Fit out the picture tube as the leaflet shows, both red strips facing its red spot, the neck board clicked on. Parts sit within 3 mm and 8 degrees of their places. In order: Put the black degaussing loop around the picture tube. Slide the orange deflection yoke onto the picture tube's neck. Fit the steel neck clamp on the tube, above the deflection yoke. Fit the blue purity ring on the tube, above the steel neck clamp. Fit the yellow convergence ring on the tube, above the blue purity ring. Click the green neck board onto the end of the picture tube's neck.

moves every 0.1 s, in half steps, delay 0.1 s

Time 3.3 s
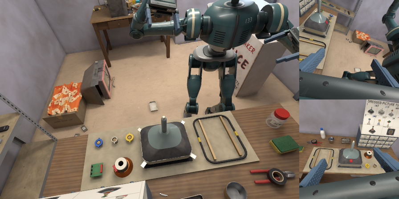C550 R508570403505545411408468478110e469605481 L620601399410542506498483598110e705642417

hold
B500499500
B501497501
B501494502
B502491503
B502487504
B503484504
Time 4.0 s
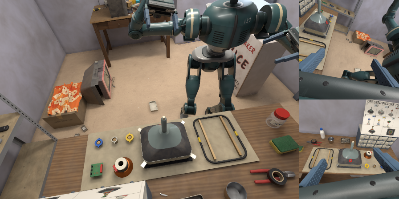C550 R506570403506545411408468478110e467605480 L618601399410542505498483598110e703642418

B504482505
B504480506
B505477507
B505474508
B506471508
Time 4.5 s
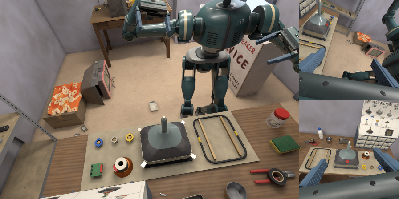C550 R497570399508545411408468476110e457604476 L610601398409542503496483598110e694642418

B506470509
B506468510
B507466510
B507465510
B507464511
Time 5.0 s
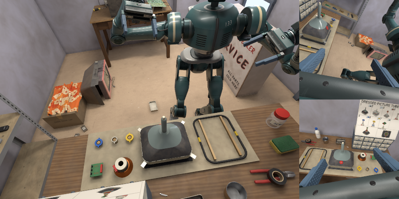C550 R483570393511545411409468473110e440604469 L596601396409542500492483598110e679642420

B508462511
B508461511
B508461512
B508461512
B508461512
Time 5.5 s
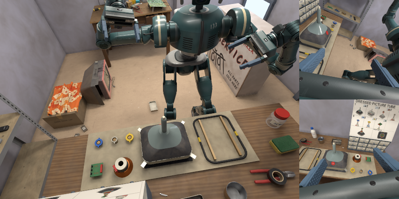C550 R466570385515545412410468469110e420604459 L579601393410543496488483598110e661642420

B508461511
B508461511
B508462511
B508463511
B507464511
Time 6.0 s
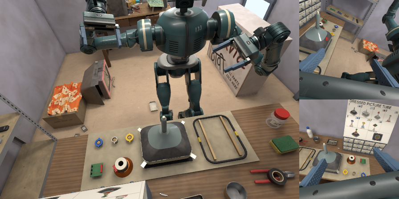C550 R449570377518545413412468465110e400604448 L561601389410543492484483597110e642642420

B507465511
B507466510
B507468509
B506471509
B505473508
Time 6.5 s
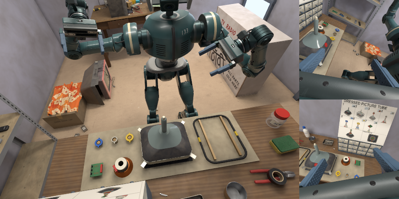C550 R435570368522545413413468462110e383604438 L546601385410543489480483596110e626642419

B505475507
B504477507
B504480506
B503483505
B503486504
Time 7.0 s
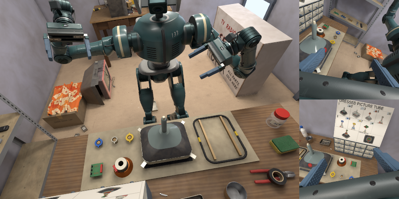C550 R425570362524545414414468459110e371605430 L536601382411543486477483596110e614642418

B502489503
B502492503
B501495502
hold
hold
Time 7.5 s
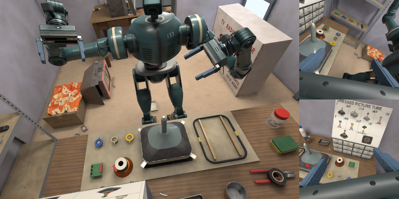C550 R421570359525545414415468458110e366605426 L531602380411543485476482596110e609642417

hold
hold
hold
L500508496501494498460
L505520489502488497460
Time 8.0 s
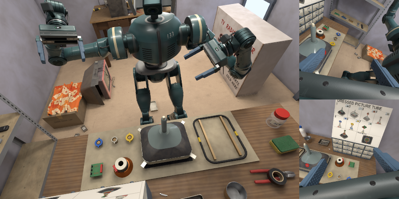C550 R421570359525545414415468458110e366605427 L531602380411543484474482595108e610642418

L507536481504480493460
L509546475505472492460
L511554471506468490460
L510558469509466489460
L512560467509464489460
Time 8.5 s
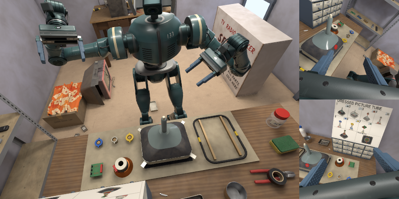C550 R421570359525545414415468458110e366605427 L534613374420550467453480586067e613643424

L512558467508464488460
L512558470508466488467
L512560470508466488500
L512560470508464488500e492514502
L513558468508464488500
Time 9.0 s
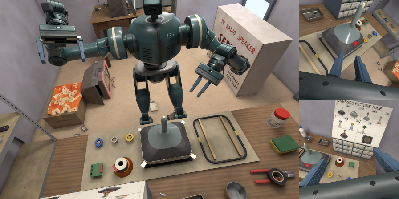C550 R421570359525545414415468458110e366605427 L537629365440561448426481564022e615645429

L513558468508464488500
L512558470508464488500
L512558470508466488500
L512558470508466488500
L513560468508464488500
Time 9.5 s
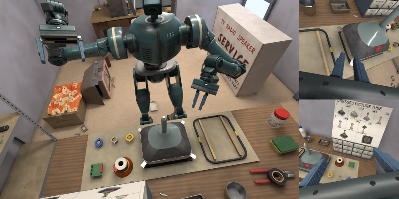C550 R421570359525545414415468458110e366604427 L540647356469571437406487532021e609650426

L513560468508464488500
L512558470508466488500
L511556471508466488500
L511554471508466488500e470508476
L512548474506470490500e481496474
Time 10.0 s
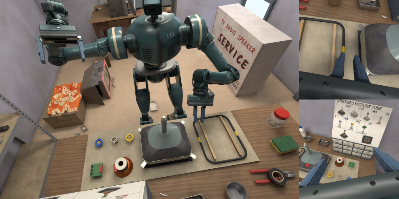C550 R421570359525545414415468458110e366604427 L543663347498577437400496499021e600655420

L509536482504478493500e491490477
L506524490503486495500e495492485
L503510495e498494492
L501502498500498500500
L500500500
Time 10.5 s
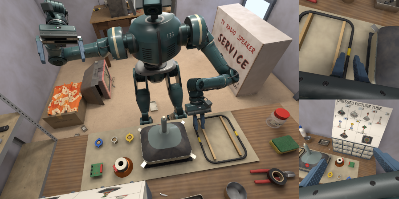C550 R421570359525545414415468458110e366604427 L545668345508579439401500487021e599653416

hold
L497502501
L499514502e506492502
L498528506e514488504
L499544509500498500500e511500512
L496556510
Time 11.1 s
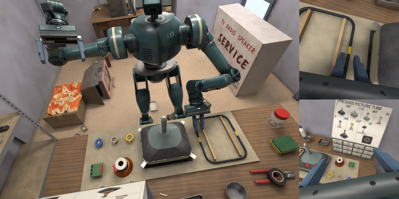C550 R421570359525545414415468458110e366605426 L544672345508579439401500486021e600652417

L497552508
L500538504
L501524503
L500516500
hold
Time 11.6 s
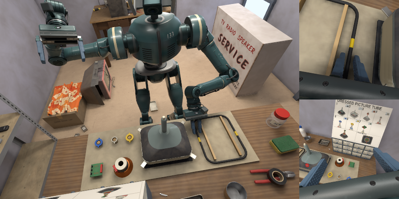C550 R421570359525545414415468458110e366604427 L544683347509579439401500486020e600656421

hold
hold
L500504500501500498480
hold
hold
hold
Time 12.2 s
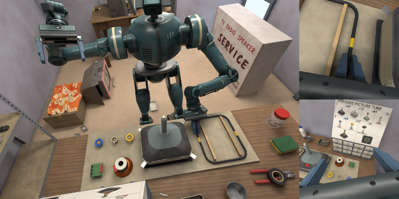C550 R420570359525545414415468458110e366605427 L543683347509578439401500486009e600656421

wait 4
L503496499
L503484499
L503464499500500500500
L497446501500502500500e506478480
L497434505500506500500e515460472
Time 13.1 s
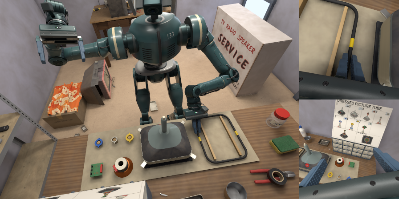C550 R421570359525545414415468458110e366604427 L544678347508579439401500486009e601653419

L495426508498510499500e520454472
L493418515498518499500
L489406521501528498500
L486398526500534500500
L485396528500534500500
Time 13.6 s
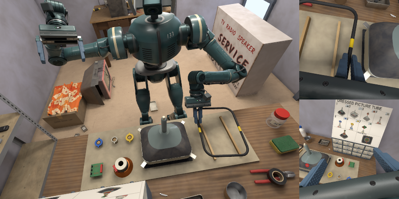C550 R421570359525545414415468458110e366605427 L541656351498579439400500504009e606641413

L484398525498534499500
L481404523498536499500
L479414518500538500500
L476426511500536500500
L473438504500536500500
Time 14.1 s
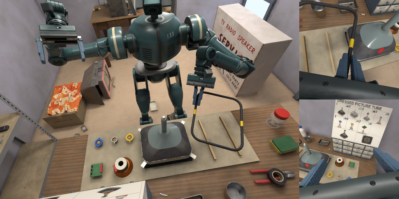C550 R421570359525545414415468458110e366605427 L537631357477579443407500537009e608630407

L474446500498536499500
L473454494498536499500
L471462493500536500500
L470466491499536502500
L469468490497536501500
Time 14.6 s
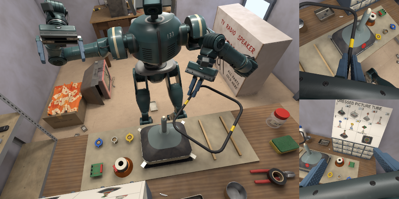C550 R421570359525545414415468458110e366605427 L530619357461579454423500564009e605625402

L469472490498536499500
L463476491500538500500
L458482492499540502500
L457490496499542502500
L457500501499540502500
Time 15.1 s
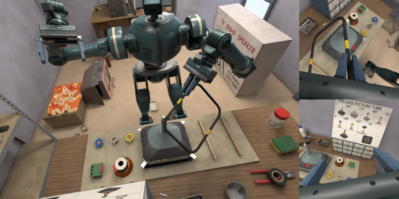C550 R421570359525545414415468458110e366604427 L520611354446579471452500588008e596621395

L458510499500536500500
L467512500500526500500
L485506502500512500500
hold
hold
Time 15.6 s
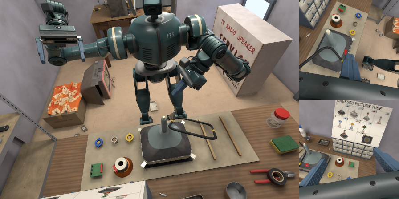C550 R421570359525545414415468458110e366605427 L512613354441579484474500597000e591621392

L500500500500500500500
hold
hold
hold
hold
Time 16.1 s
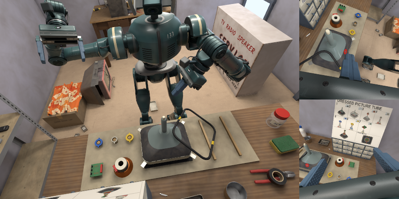C550 R421570359525545414415468458110e366605427 L512613355441579484474500597000e591621392

hold
hold
hold
hold
hold
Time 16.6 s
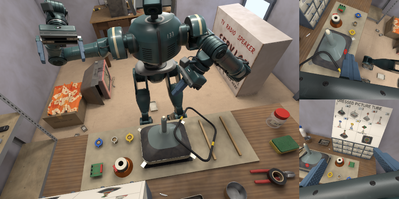C550 R421570359525545414415468458110e366605427 L512613355441579484474500597000e591621392

hold
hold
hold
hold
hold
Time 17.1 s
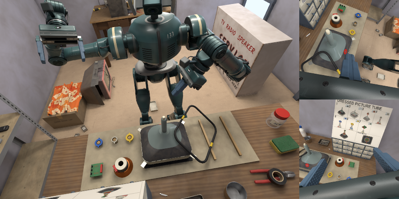C550 R421570359525545414415468458110e366605427 L512613355441579484474500597000e591621392

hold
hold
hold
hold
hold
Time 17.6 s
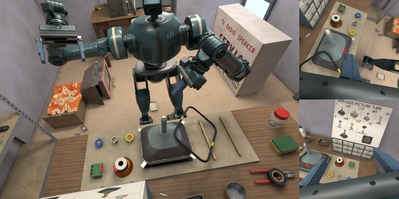C550 R421570359525545414415468458110e366605427 L512613355441579484474500597000e591621392

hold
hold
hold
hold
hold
